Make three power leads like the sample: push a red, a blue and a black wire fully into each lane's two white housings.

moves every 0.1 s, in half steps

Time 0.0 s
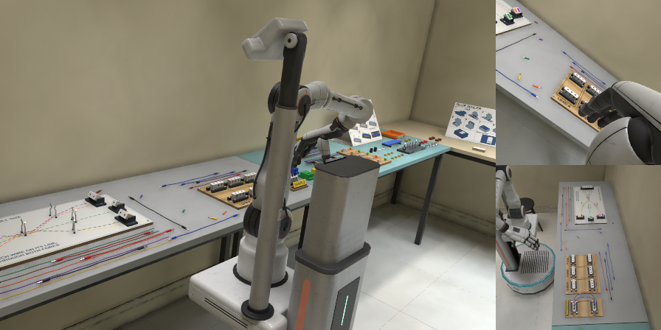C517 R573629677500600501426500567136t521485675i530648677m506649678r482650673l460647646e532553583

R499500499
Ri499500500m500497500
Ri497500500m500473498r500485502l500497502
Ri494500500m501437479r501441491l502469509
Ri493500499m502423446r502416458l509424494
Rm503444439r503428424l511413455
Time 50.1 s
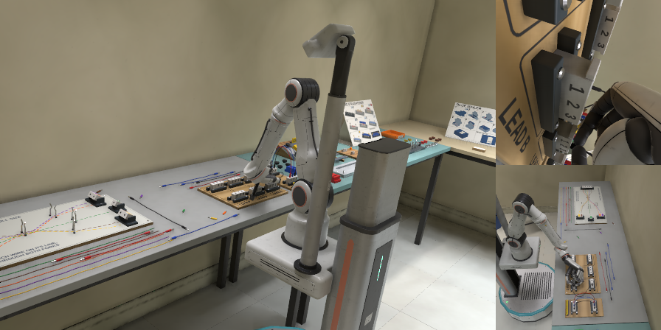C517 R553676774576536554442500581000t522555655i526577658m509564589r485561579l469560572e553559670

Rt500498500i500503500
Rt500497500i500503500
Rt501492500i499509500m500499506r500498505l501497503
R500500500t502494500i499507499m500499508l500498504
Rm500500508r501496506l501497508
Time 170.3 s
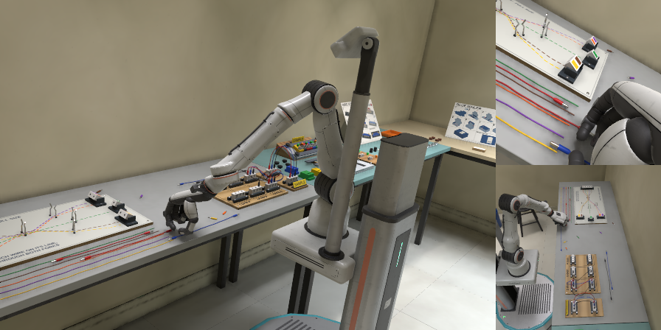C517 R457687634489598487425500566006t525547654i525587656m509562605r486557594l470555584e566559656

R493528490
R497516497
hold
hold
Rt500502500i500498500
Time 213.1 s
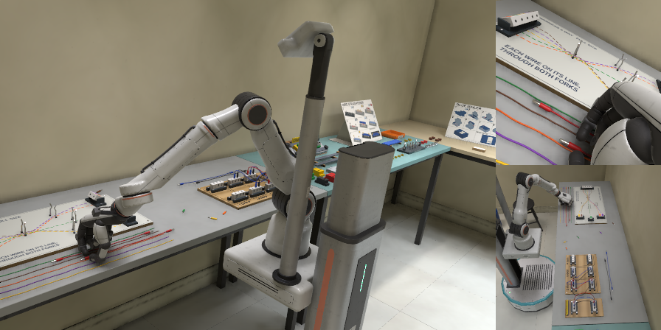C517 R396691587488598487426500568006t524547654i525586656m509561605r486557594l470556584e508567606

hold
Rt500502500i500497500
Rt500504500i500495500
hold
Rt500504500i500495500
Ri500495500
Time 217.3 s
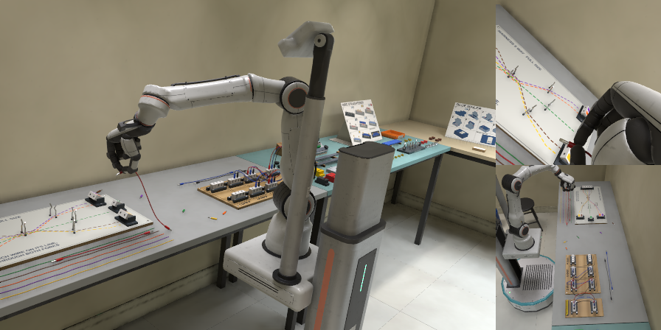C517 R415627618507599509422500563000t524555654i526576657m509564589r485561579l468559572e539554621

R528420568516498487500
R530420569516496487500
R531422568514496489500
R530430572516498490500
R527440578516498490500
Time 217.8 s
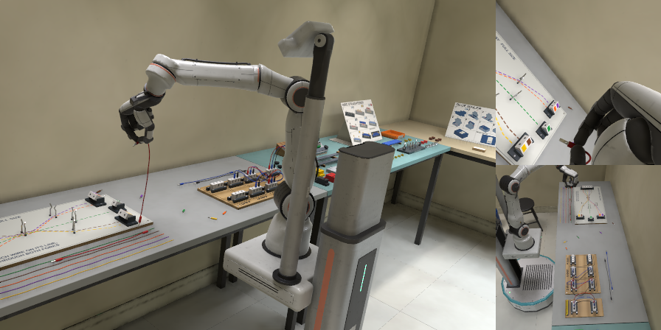C517 R423606637516596521420500560000t524555654i526576657m509564589r485561579l468559572e544553623

R524460586514498489500
R523480596514498489500
R523494602516496490500
R521500603516496490500
R520500605516496490500
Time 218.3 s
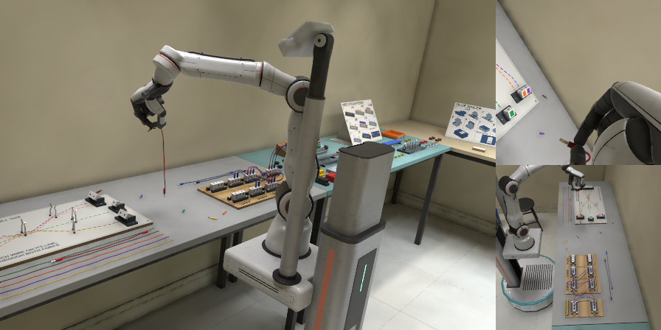C517 R429601663524591533418501558000t524555654i526576657m509564589r485561579l468559572e546553624

R521500606516496490500
R523500607517498491500
R523500605516498493500
R523502605516496493500
R523502605517496491500
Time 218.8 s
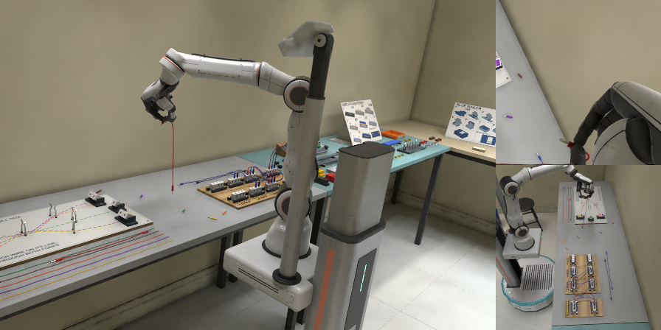C517 R435601692531584545417501556000t525555654i526576657m509564589r485561579l468559572e546553626

R521502606517496491500
R520500605516496493500
R521500606516496493500
R521502603516496493500
R523502605517496491500
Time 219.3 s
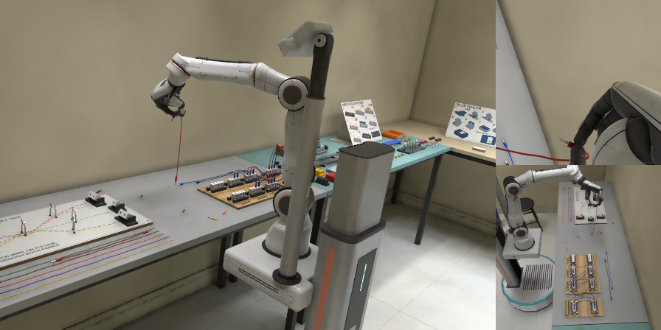C517 R441601720536574556415501553000t525555654i526576657m509564589r485561579l468559572e543553629

R521502603518496493500
R521500603517494494500
R521502603516494493500
R521502606517496491500
R520504605518496493500
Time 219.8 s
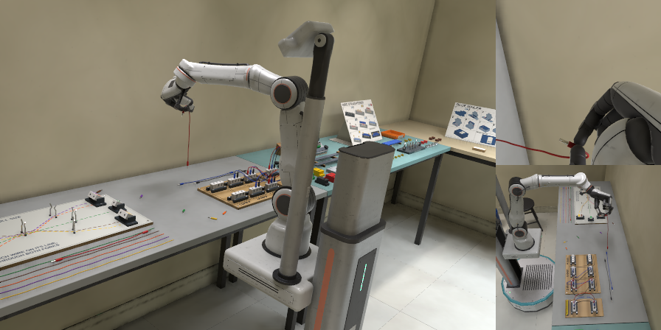C517 R447601749540563567414501551000t525555654i526576657m509564589r485561579l468559572e537555635

R523502605517496494500
R523502602516496493500
R521500603516494493500
R520502599516494493500
R519502589513496496500
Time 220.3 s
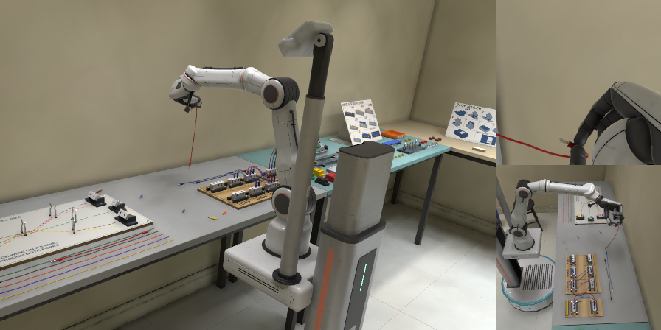C517 R453601778542551575412502548000t525555654i526576657m509564589r485561579l468559572e531558645

R514500574510496499500
R514498562
R511498551
R506498531
R501498510503500500500
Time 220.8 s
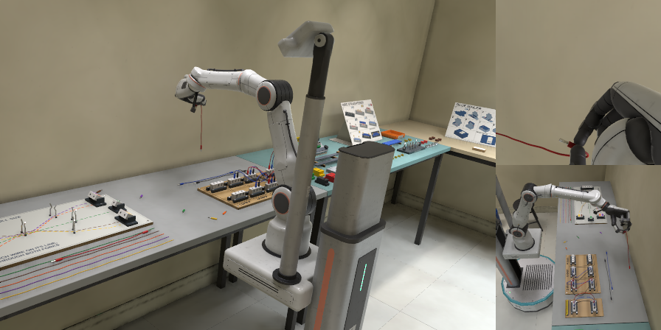C517 R456601793542548577412501547000t525555654i526576657m509564589r485561579l468559572e528561653

hold
Rt501509496i502492496m500500499
R501498499t501505497i501495497
hold
hold
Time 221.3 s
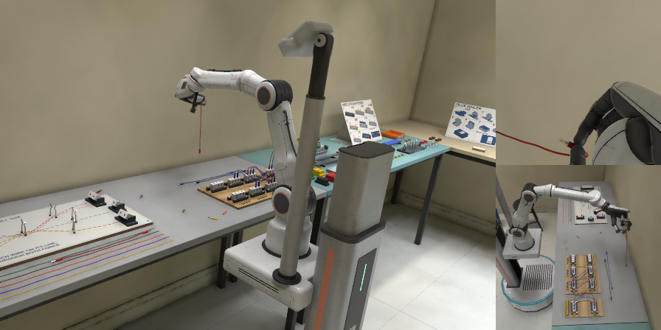C517 R456601793542547578412500547000t525554654i526576657m509564588r485561579l468559572e528561653

R507508507
R513522518
R514546520501498501500t501507497
R513564510501498501500t501506497
R511578500
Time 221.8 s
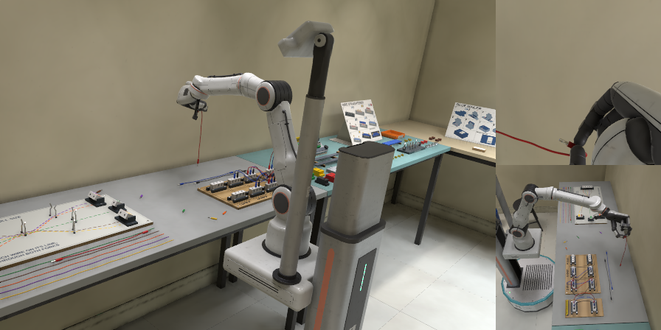C517 R458610797541547578412500547000t525554654i526576657m509564588r485561579l468559572e528562655

R507584496500500500500
R508588494t501508496i501493496
R510586493t501509496i502492496
R521578487501504499500t501510495i502491495
R538566479501510499500t501511494i502490494
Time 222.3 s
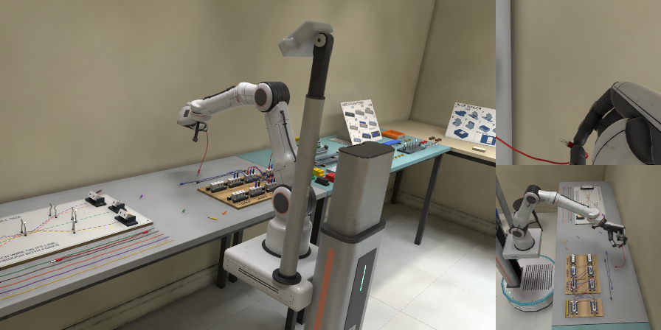C517 R461633795542546578412500548000t525555654i527576657m509564588r485561579l468559572e526563657

R555552467503518497500t502513494i502488494
R571542460504524496500
R578538456504526496500
R581536456506526494500t501512493
R581536456506528494500
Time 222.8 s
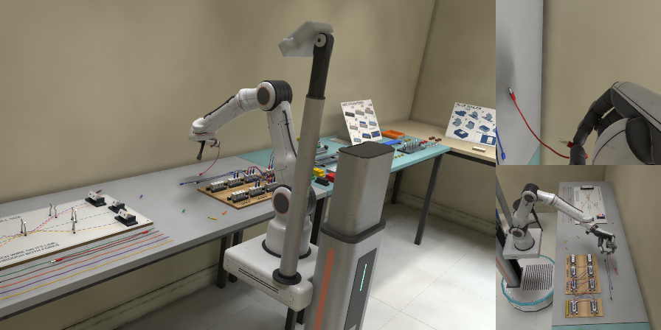C517 R480646785558542570423500564000t525555655i527576657m509564588r485561579l468559572e528561653

R582536457504528493500
R579538457503528494500
R573538460503526494500
R559542466503522494500
R542546474501514496500
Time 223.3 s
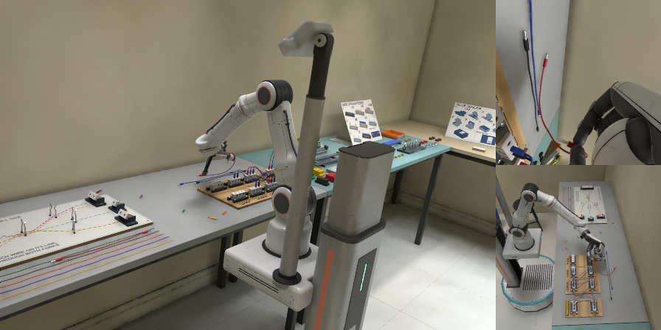C517 R500656774573537558438499579000t525555655i527576657m509564588r485561579l468559572e528561653

R527550482500508497500
R517548486
R510542490
R507528493
R504514496
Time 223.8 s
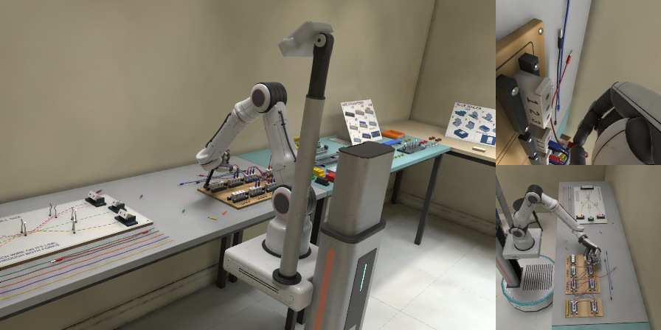C517 R504668770575536555441500581000t525555655i527576657m509564588r485561579l468559572e524564657

Rt501509495i501492495
Rt500505497i500495497
hold
hold
Rt501506497
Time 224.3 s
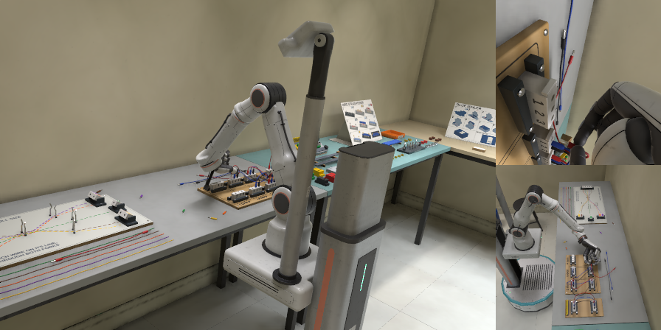C517 R504668770575536555441500581000t524554655i526576657m509564588r485561579l468559572e523564657

hold
hold
hold
hold
hold
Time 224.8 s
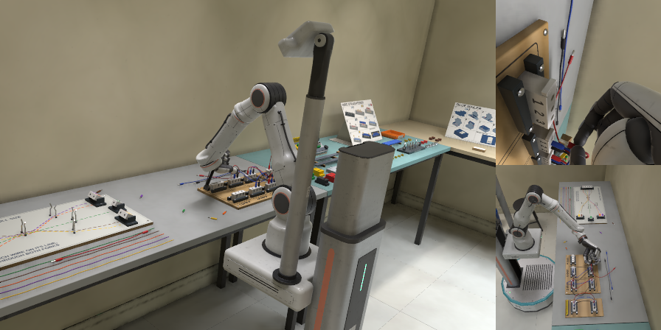C517 R504668770575536555441500581000t524554655i526576657m509564588r485561579l468559572e523564657

hold
hold
hold
hold
hold
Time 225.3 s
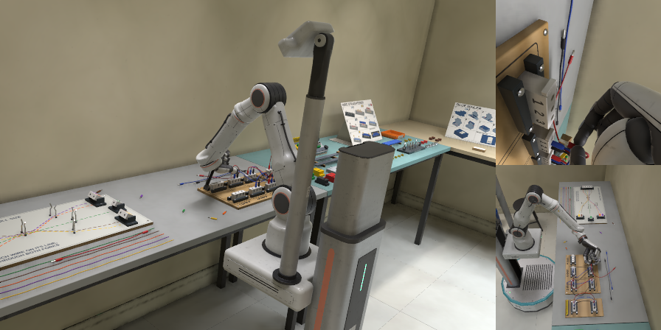C517 R504668770575536555441500581000t524554655i526576657m509564588r485561579l468559572e523564657

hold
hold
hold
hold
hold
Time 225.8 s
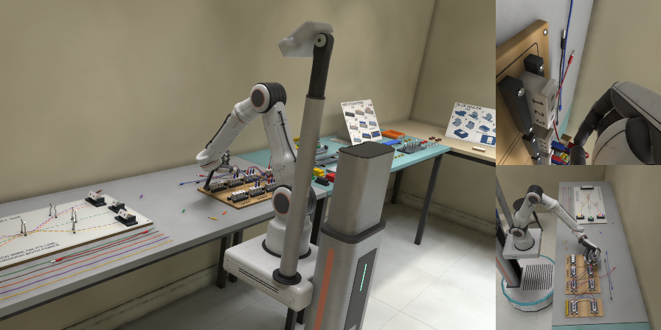C517 R504668770575536555441500581000t524554655i526576657m509564588r485561579l468559572e523564657

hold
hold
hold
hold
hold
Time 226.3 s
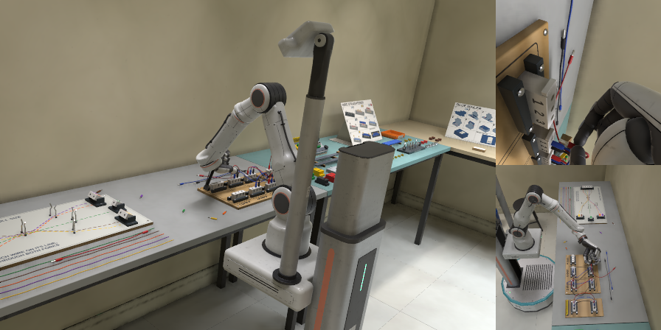C517 R504668770575536555441500581000t524554655i526576657m509564588r485561579l468559572e523564657

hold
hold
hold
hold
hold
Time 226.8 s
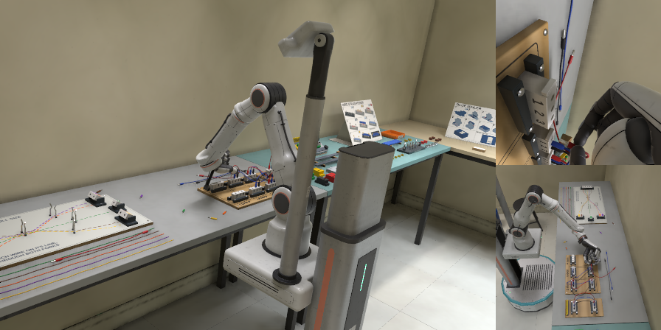C517 R504668770575536555441500581000t524554655i526576657m509564588r485561579l468559572e523564657

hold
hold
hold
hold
R504508499
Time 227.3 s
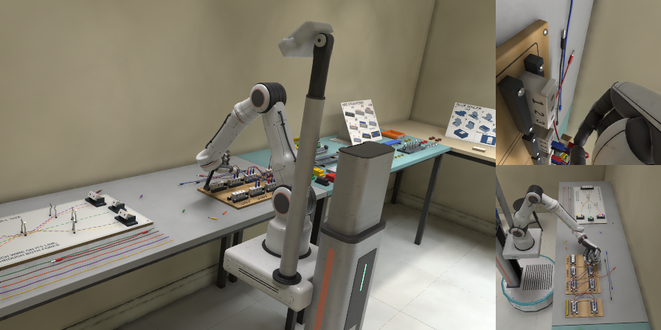C517 R504668770575536555441500581000t524554655i526576657m509564588r485561579l468559572e523564657

R507514499
R506514497
R501508499
R501506499
R501504499
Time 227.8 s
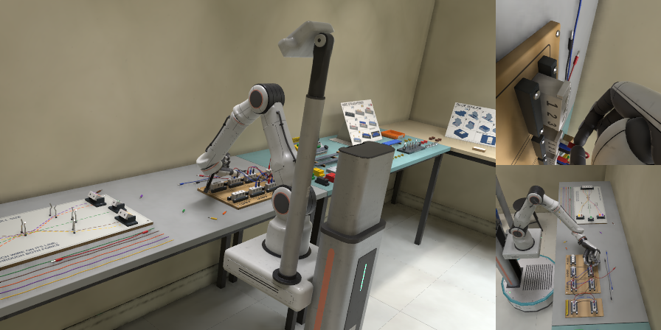C517 R505672770575536555441500581000t524554655i526576657m509564588r485561579l468559572e522565659

R501502499
hold
hold
hold
hold
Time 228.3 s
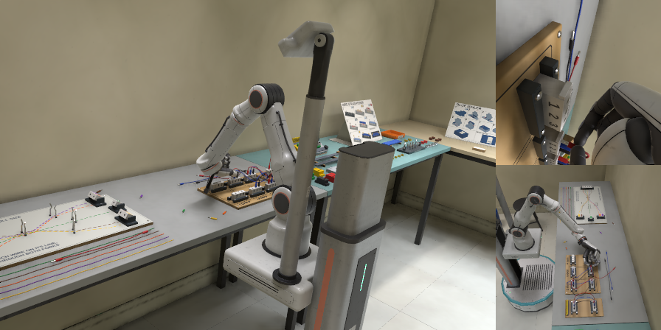C517 R505672770575536555441500581000t524554655i526576657m509564588r485561579l468559572e522566659

hold
hold
hold
R500502497t501509496i501492496m500500501r500500501l501500501
R497504494t502511494i502490494
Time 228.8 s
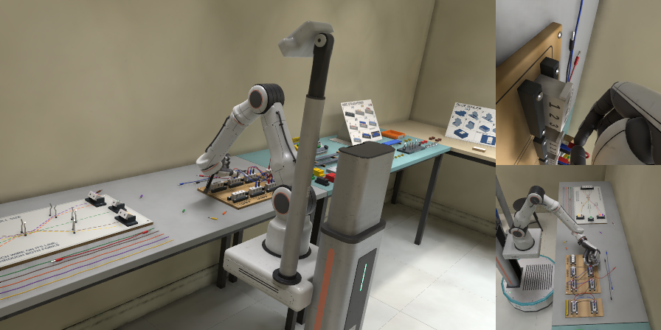C517 R504672770575536555441500581000t524554655i526576657m509564589r486561580l469559572e522566659

R499508493t502512494i502489494r500501500l501500500
R499510493t503515492i503487492
R500512494t503517491i503485491
R501510496t504519489i504482489
Rt504521488i503480486
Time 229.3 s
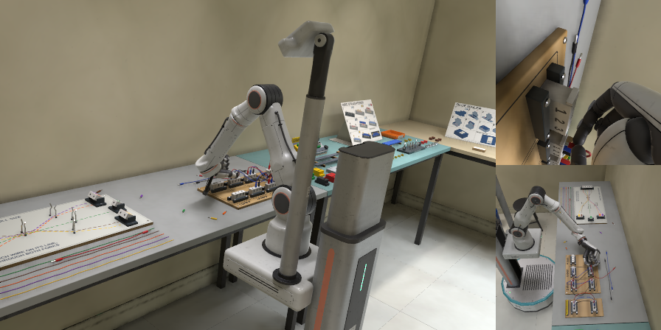C517 R504674769575536555441500581000t523555654i527576657m509564589r486561580l469559572e521566659

R503508494t505523486i503478484
R503508497500500500500i505478485
R503510497
R504514496
R504518496
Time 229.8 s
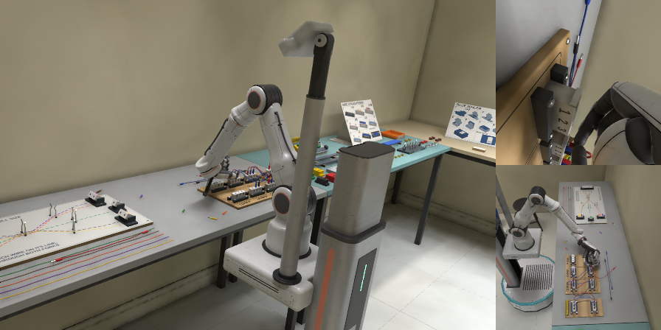C517 R504675769575536556441499581000t523556654i526576657m509564589r486561580l469559572e521567660

R504520496
R504516496
hold
hold
R503508497
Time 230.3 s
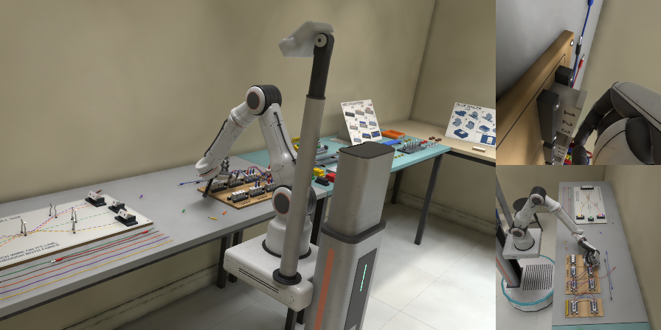C517 R504676769575536556441499581000t523556654i526576657m509564589r486561580l469559572e520567660

R503504497
R501498499
R501494499
hold
Rt504520488i505480486m500500499
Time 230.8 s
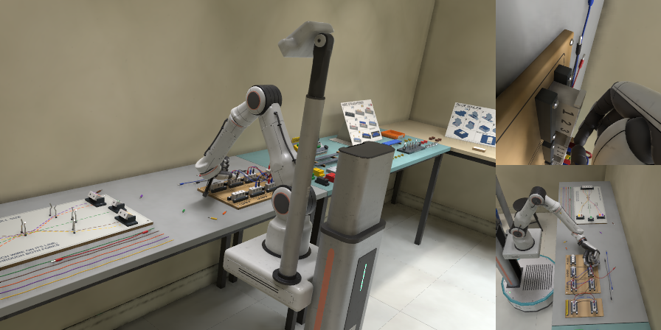C517 R504675769575536555441500581000t524555655i526576657m509564589r486561580l469559572e520567660

Rt504523487i505478485
hold
R501498499
Rt504522486
hold
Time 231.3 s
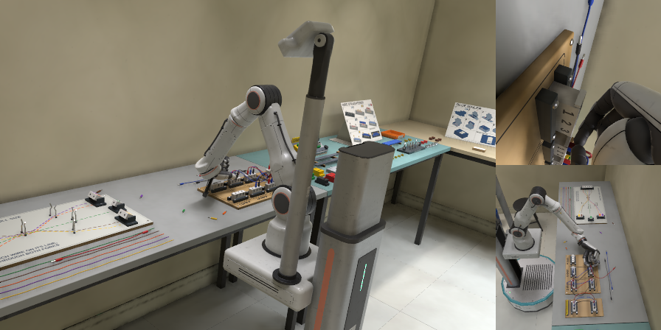C517 R504675769575536555441500581000t524556655i526576657m509564588r486561580l469559572e520567660

hold
R501498499500500500500
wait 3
Rt504521487i505479486
Rt501511495i502489494
R501496499t500499500i500499500
Ri500501500r501500500l499500500
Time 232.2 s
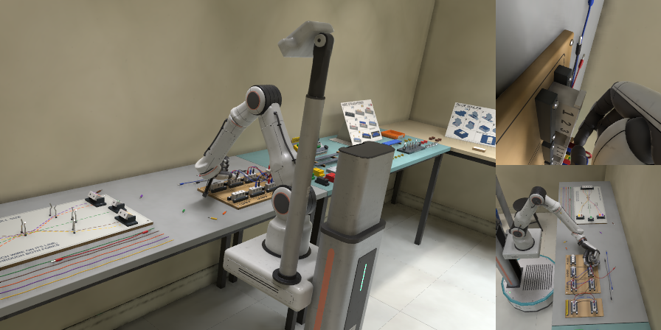C517 R504675769575535555441500581000t524555655i526576657m509564588r486561580l469559572e520567660

R501496499t500498500i500502500
Rt500498500i500503500
Rt500496500i500504500r499500500l501500500
Rt500492500i499509500m500498507r499498505l502498505
Rt501494500i499507499m500499508l501499505
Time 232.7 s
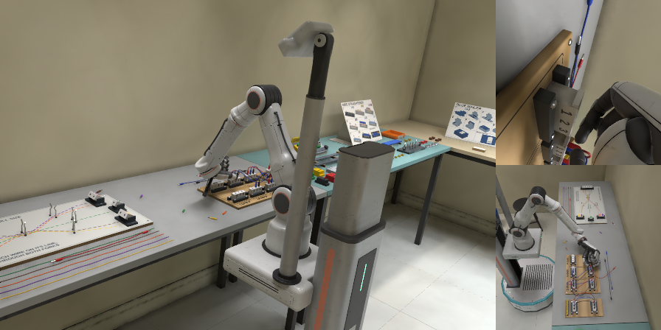C517 R504675769575536555441500581003t524548655i526584657m509562592r486560582l469558575e520567660

Rm500499508r500497510l501498505
Rm499500509l501497505
Rm499500508r500501505l501497505
Rm500500503r500500503l501498504
R500498497m500500503r500500503
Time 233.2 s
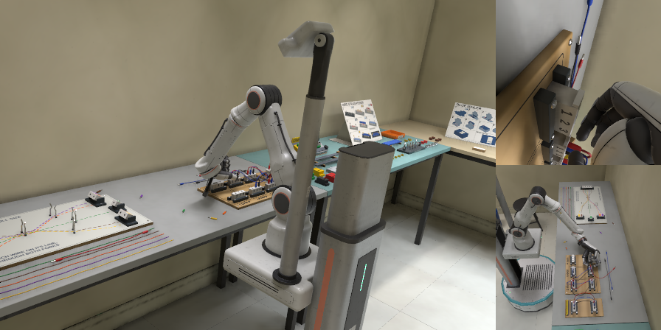C517 R504675769575536555441500581007t525546655i525587657m509562602r486558591l470555582e520567660

R497496494m500500503r500499502l501500502
R491492492m500500503r500499502
R484486487l500501502
R477476483
R475464480499500501500
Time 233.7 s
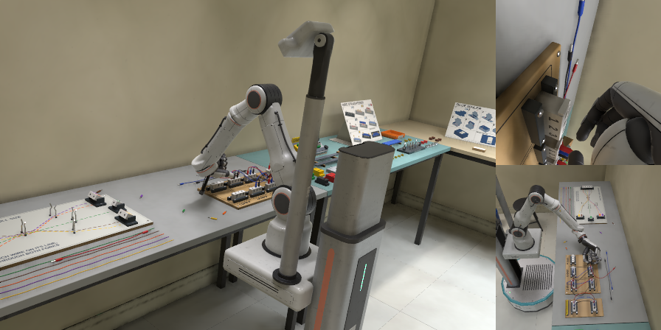C517 R499671766575536555441500581007t525546655i525587657m509562605r486557594l470555585e520566658

R473462487497504506500
R473470499493508513500
R476486513487510518500
R480496525484512524500
R485504533483514528500
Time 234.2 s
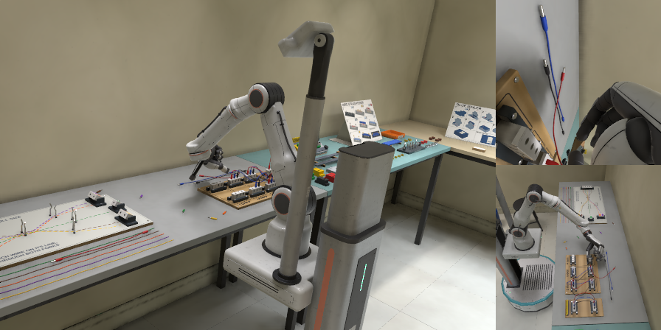C517 R493668768573552545448500585007t525546655i525587657m509562605r486557594l470555585e522564655

R485504535483516531500
R485502535483516531500
R482502535485514533500
R485500535487514533500
R485498535489514534500
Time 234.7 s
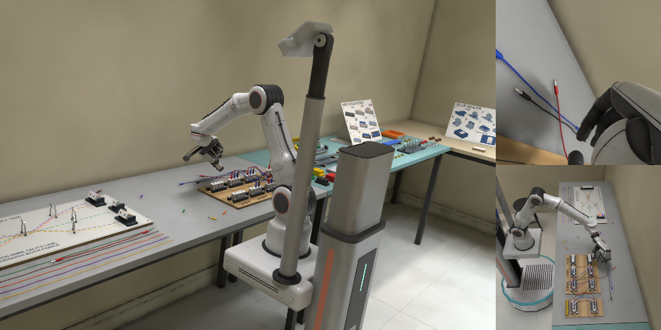C517 R487670777559576525461500592007t525546655i525587657m509562605r486557594l470555585e522567661

R485500535489514534500
R486500537489514534500
R487502535489514534500
R487502535490516535500
R486502534492516534500
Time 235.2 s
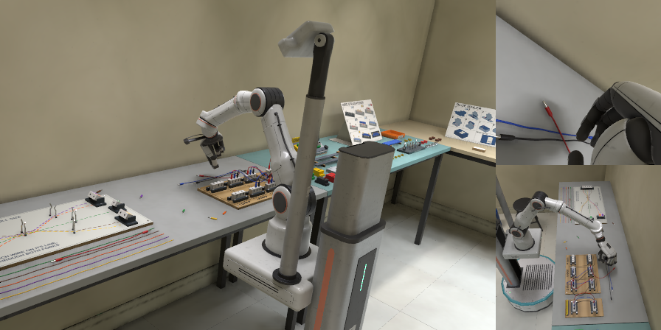C517 R481672786535593509475500597007t525546655i525587657m509562605r486557594l470555585e524570668

R487502535493514535500
R487504535493514535500
R489508531494516534500
R490514527496516535500
R494522523499516535500
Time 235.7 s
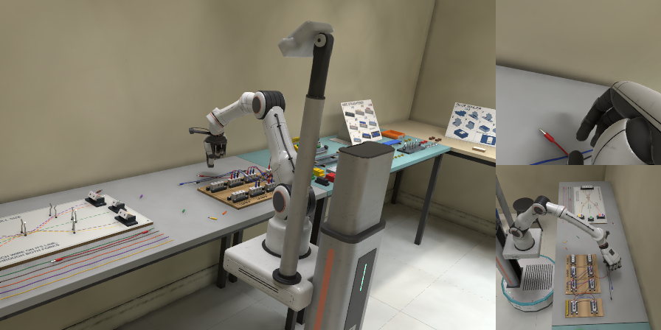C517 R476676794504600500489500599007t525546655i525587657m509562605r486557594l470555585e526574675

R497526520500514534500
R497530514497512531500
R499528510499510524500
R499520507501508516500
R499508504501504507500
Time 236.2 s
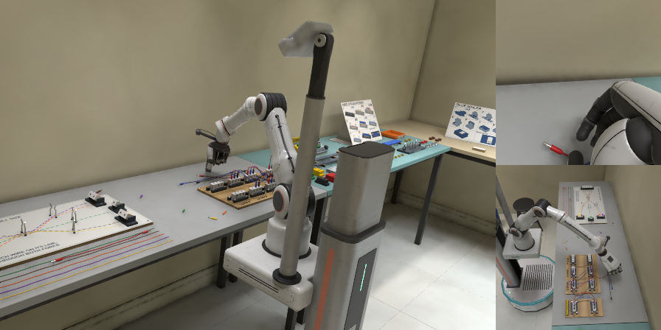C517 R474682798483599500499500600007t525546655i525587657m509562605r486557594l470555585e528576679

R500502500
hold
hold
hold
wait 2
R499498496
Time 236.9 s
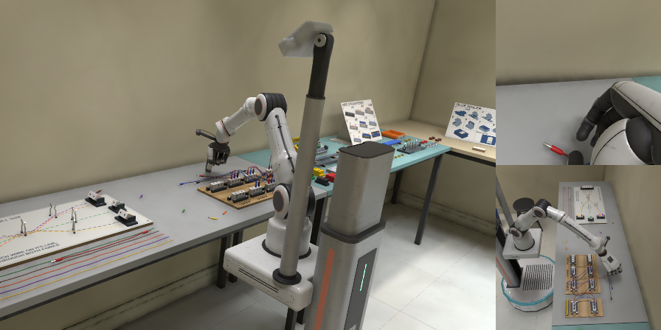C517 R474683798483599500499500600007t525546655i525587657m509562605r486557594l470555585e528576680

hold
hold
hold
R496510499
R487522499499500501500
R482534499
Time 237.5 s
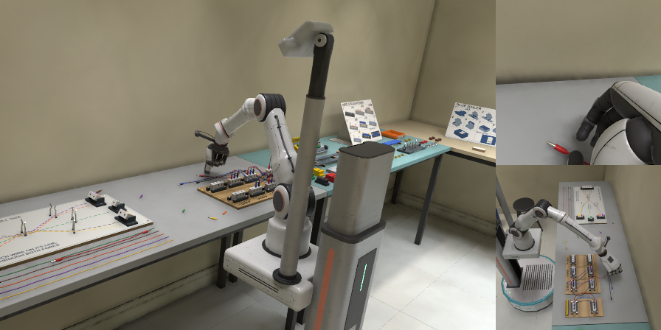C517 R472685798483598499499500600007t525546655i525587657m509562605r486557594l470555585e527578681

R482534499
R489526497
R494514497
R499504499
hold
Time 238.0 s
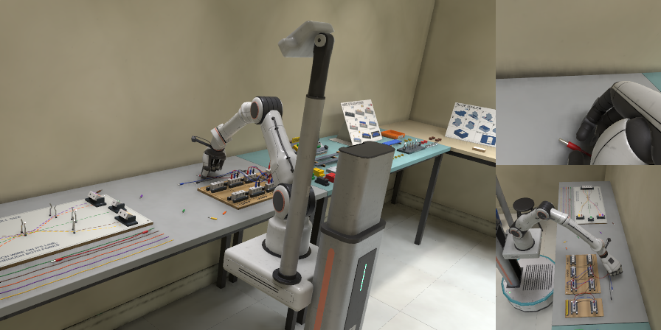C517 R469691798482598499499500600006t525547654i525587656m509562605r486557594l470555585e525580683

hold
Rt500505500i501495500
hold
Ri500495500
Rt500502500i500495500
Rt500502500
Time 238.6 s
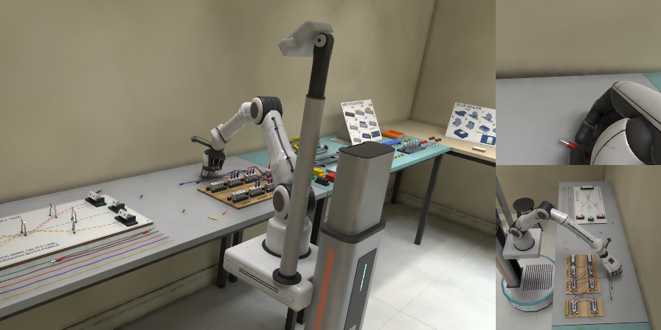C517 R469691798482598500499500600000t525552654i526580656m509562605r486557594l470555585e525580683

Rt500502500i501495500
Rt499503500i500495500
Rt499503500
Rt500501499i500499499
Rt501502498i501498498m500500498r500500497l501500498
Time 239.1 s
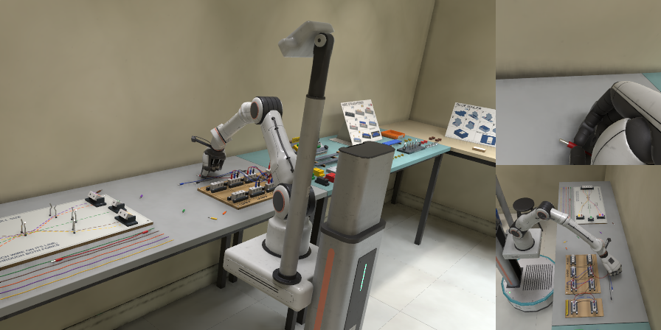C517 R469691798482598500499500600000t524553654i526577656m509562605r486557594l470555585e525580683

Rt501504498i501496498m500500496r500500496l501501497
Rl501501497
Rm500500497r500501497l500501497
hold
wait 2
R500496497
